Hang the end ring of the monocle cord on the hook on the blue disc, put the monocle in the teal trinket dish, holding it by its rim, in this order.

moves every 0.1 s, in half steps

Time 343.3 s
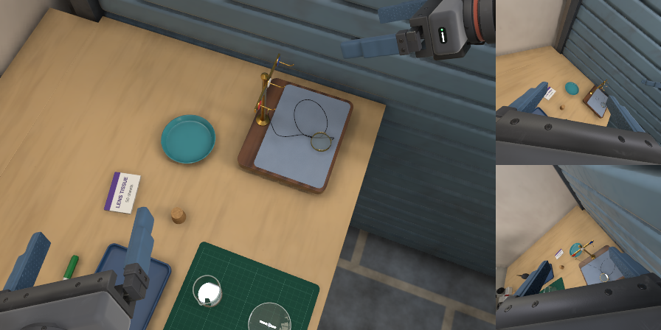C567 R535623351423557528554535576110e673662293 L458616282497546589595474516110e475662130

R503498499500500500490 L503496499
R498508496503498499500
R492524490507496497468
R483546482513492494500
R472568473518488490475
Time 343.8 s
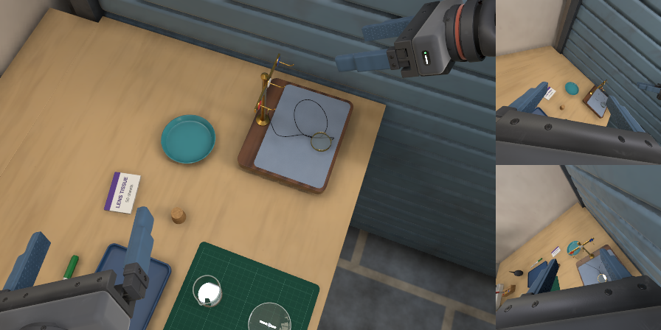C567 R532631348424558528552528581068e674663292 L458616282497546589595474516110e475662130

R467584470522486487500
R465588469522486487477
R465588469522484487500
R467580470521486489491
R472566476517488492500
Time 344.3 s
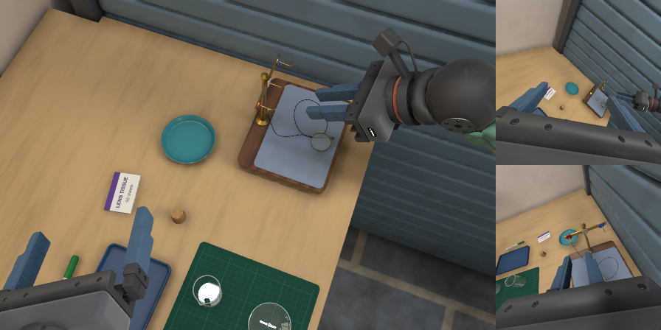C567 R521655340427561530542505591026e674666288 L458616282497546589595474516110e475662130

R481546481513492494500
R492522490507496497500
R499508495
hold
R503496499500500500500
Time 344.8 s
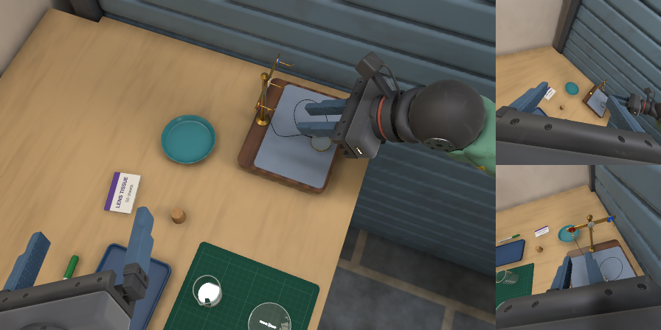C567 R519660338427561531539500592026e673667286 L458616282497546589595474516110e475662130

hold
hold
hold
R505494499
hold
hold
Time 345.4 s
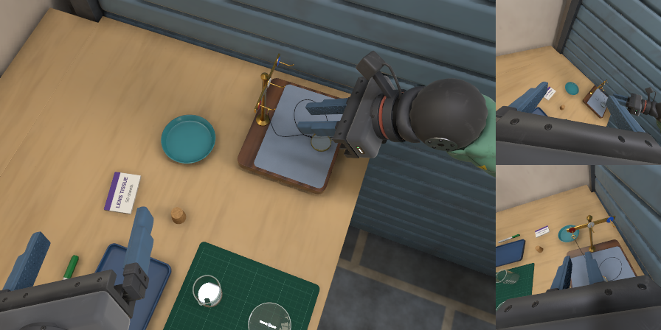C567 R520660338427561531539500592026e674667286 L458616282497546589595474516110e475662130

hold
R485500505
R468504511
R456508515
R453510516500500500497
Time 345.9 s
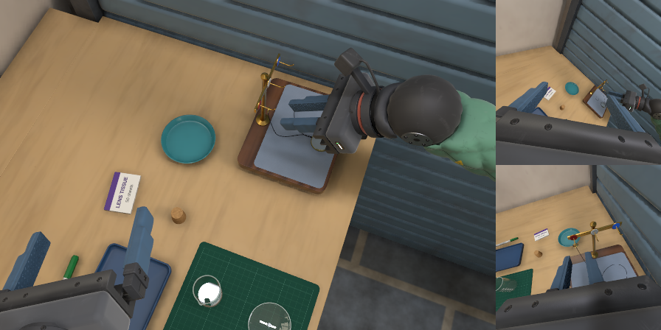C567 R513661340427561531539500592026e667667287 L458616282497546589595474516110e475662130

R462506512
R475502510
R483498508
R485498505
R492500502
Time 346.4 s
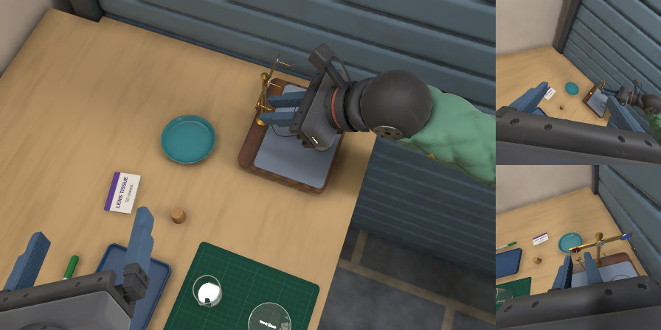C567 R505663343427561531539500592023e660666289 L458616282497546589595474516110e475662130

hold
hold
R504496498500500500495
hold
hold
R503498499500500500495
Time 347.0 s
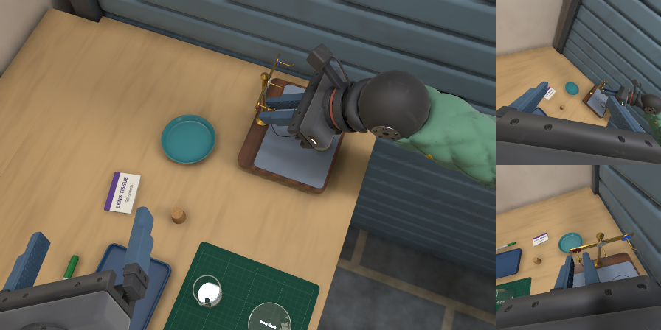C567 R504663343427562531539500592018e659666289 L458616282497546589595474516110e475662130

hold
R503496499500500500496
hold
R503496499502500501497
hold
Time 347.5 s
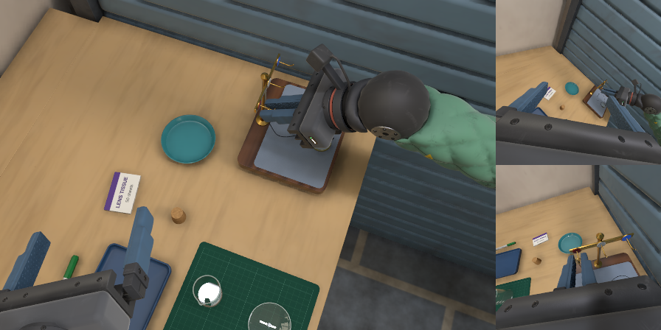C567 R504663343427561531539500592011e659666289 L458616282497546589595474516110e475662130

R503498499500500500497
R503498499500500500497
R503496499500500500497
hold
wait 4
R508494498
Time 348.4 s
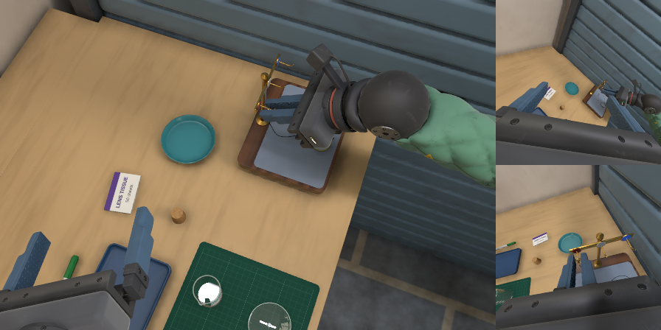C567 R504663343427561531539500592011e659666289 L458616282497546589595474516110e475662130

R512490496
R515488495
R515490495
R518490494
R521490496
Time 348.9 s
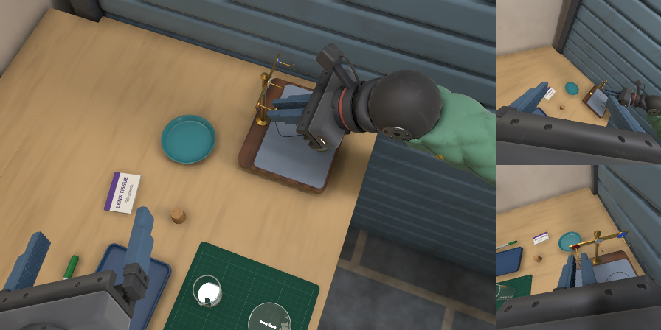C567 R508661342427561531539500592011e662666289 L458616282497546589595474516110e475662130

R527492509500502500500
R532492529500504500500
R534494551500504500500
R534496568500506500500
R528498566499508502500
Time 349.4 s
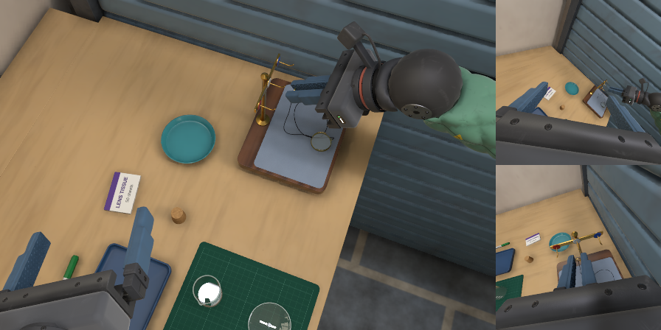C567 R515660352429562533542500591011e667664292 L458616282497546589595474516110e475662130

R521498557
R510498541500504500500
R500498526
R497498512
hold
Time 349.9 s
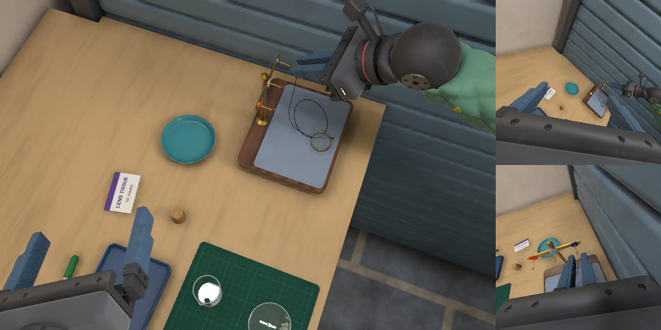C567 R517660363430562536545500589011e667661295 L458616282497546589595474516110e475662130

hold
hold
hold
hold
hold
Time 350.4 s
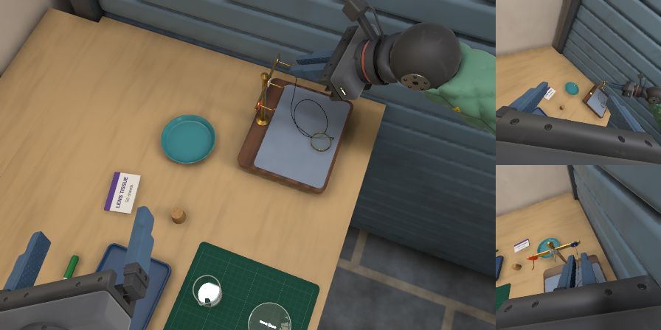C567 R517660363430562536545500589011e667662295 L458616282497546589595474516110e475662130

hold
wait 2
R498498503
R492498505
R491500504
R492504505
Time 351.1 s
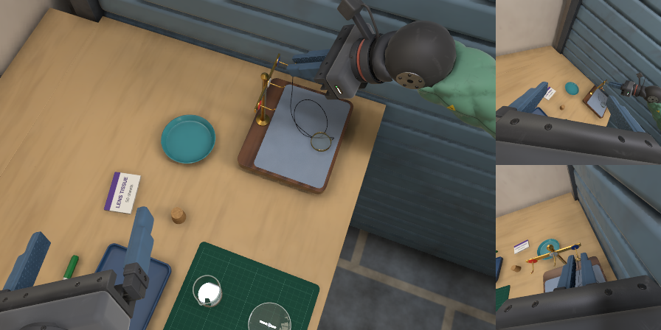C567 R515661364430562536545500589011e665661295 L458616282497546589595474516110e475662130

R493504503
R493504503
R493502503
R493502500500500500513
R496500500
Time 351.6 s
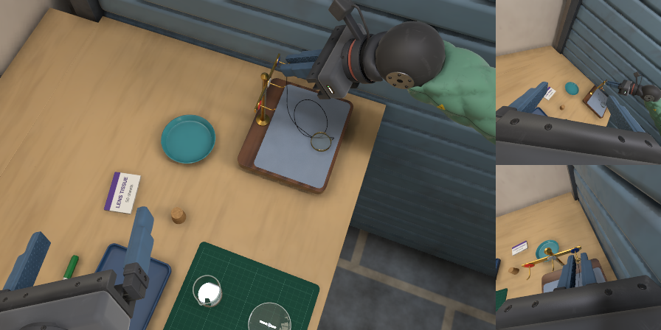C567 R513663365430562536545500589011e663661295 L458616282497546589595474516110e475662130

hold
hold
hold
hold
hold
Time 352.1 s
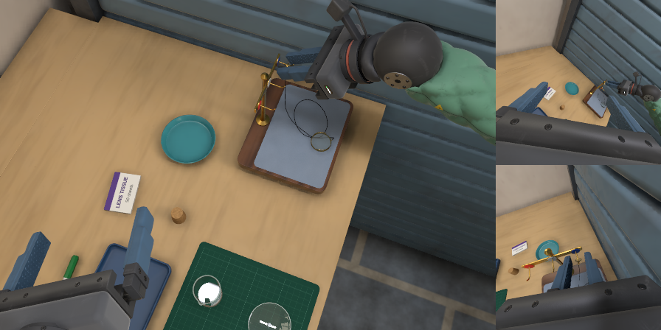C567 R512663365430562536545500589024e662661295 L458616282497546589595474516110e475662130

hold
R505496499 L506498501500500500496
R518494494 L518502509494498499500
R533490488 L536508522488496497488
R549484481 L557518537480494495500
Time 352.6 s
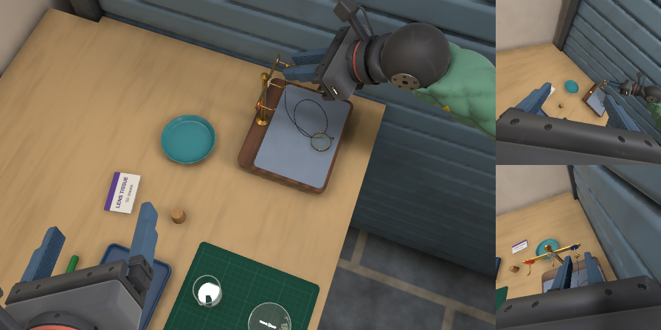C567 R516662364430562536545500589024e666661295 L462618284497550587595474518098e475663134

R561482474 L573526549475494494491
R570478466 L580534556475498494500
R575478457 L579540555477500495492
R580476450 L579544555479504499500
R580478450 L579546555483508501493e524510580
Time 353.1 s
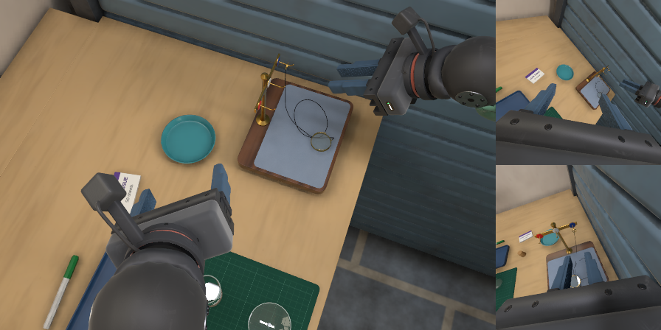C567 R534657354430562536546500589024e685663290 L482628299498567574593475526081e476664156

R574480456 L574550555487510502500e528512569
R564482460 L573554554491514504496e527510559
R548484471 L568556553494516506500e524508550
R531490479 L568560553496520507497e525508543
R515494488 L566562552498522508500
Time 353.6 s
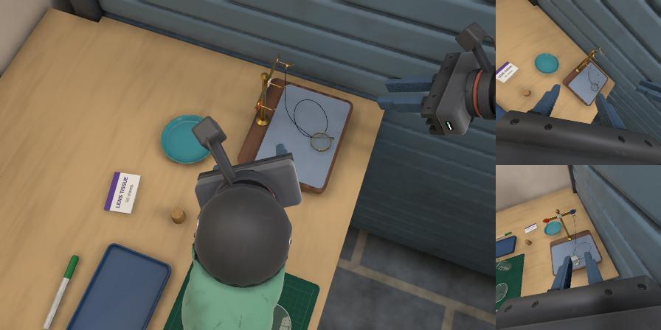C567 R549653345430561536545500589024e700661286 L499642314503573568597480516067e484667170

L565564551502524508496
R499496497 L563566550504526509500
L561568549505528510497
L558568547508530510500
L558570547508532510497
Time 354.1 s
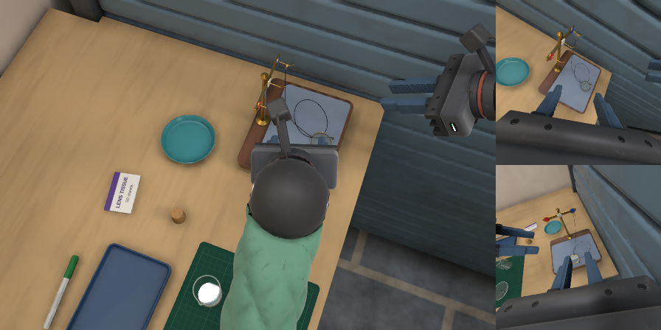C567 R550653345430562536545500589024e701661286 L517661329513573567599489492060e488669177

L553568544510532511500e516502528
L547560538511528509500
L535546526507522507500
L522528518506514506500
L510512506503508502500
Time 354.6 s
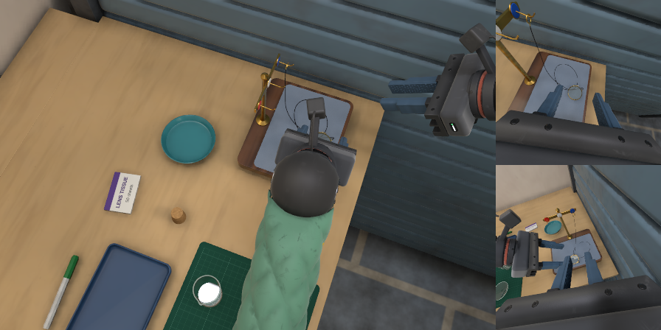C567 R550653345430562536545500589024e701661286 L529678340524570568594499467057e491669182

hold
hold
hold
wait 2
R498498496 L499494497
hold
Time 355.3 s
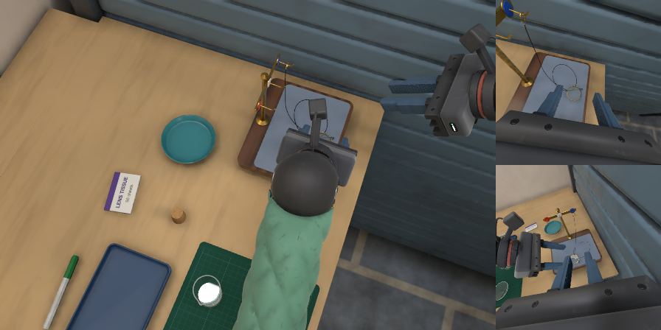C567 R550653345430562536545500589024e701661286 L530679340525569568594500465057e491669182

hold
hold
L501510505500500500497
L502526515500500500495
L504536521
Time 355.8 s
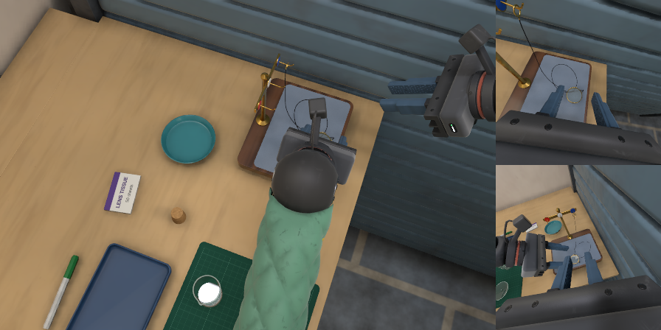C567 R550653344430562536545500589024e701661286 L531683343525569568594500465052e492669184

L502538520
L502528513
L501520505
L500518500
L500514500
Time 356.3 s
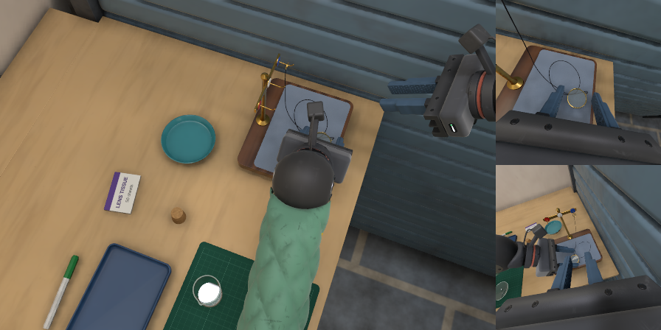C567 R550653344430562536545500589024e701661286 L531690346525569568594500465052e494670185

L500508500
hold
hold
L499496497500500500495
hold
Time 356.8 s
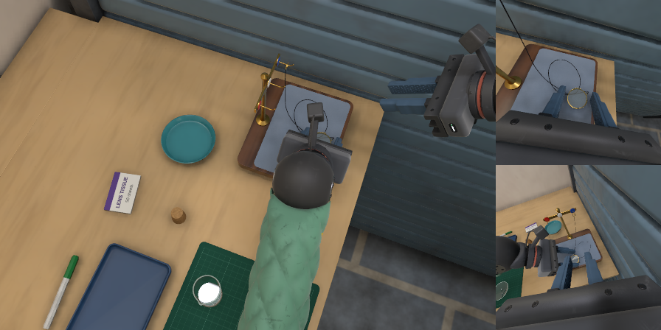C567 R550653344430562536545500589024e701661286 L531691346525569568594500465047e495670185

L499496497500500500495
hold
L499496497502500501495
hold
L499498497501500498495
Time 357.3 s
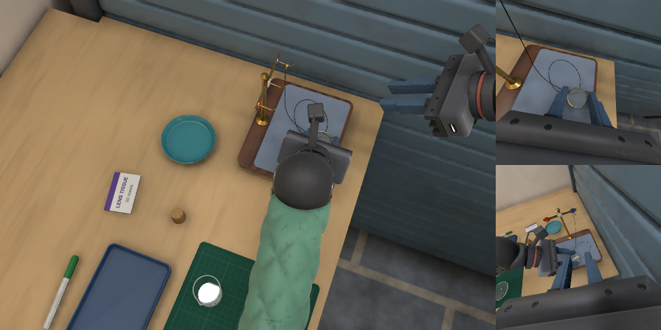C567 R550653344430562536545500589024e701661286 L531691346525569568594501465037e495670185

hold
L499498497500500500495
hold
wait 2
L491482495
L479470492
